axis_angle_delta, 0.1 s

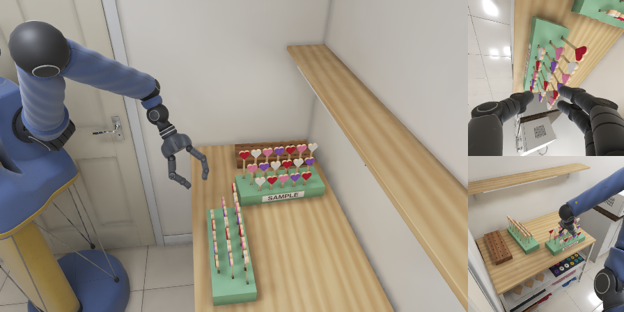R 204 -777 317, -14 -62 -77, 70 -61 36, 44, tips 0 -34 177, 15 33 178, -15 33 178. Base. Camera -531 -1324 1119, 70 37 -61, 47 -88 0

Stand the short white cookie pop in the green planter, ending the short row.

done
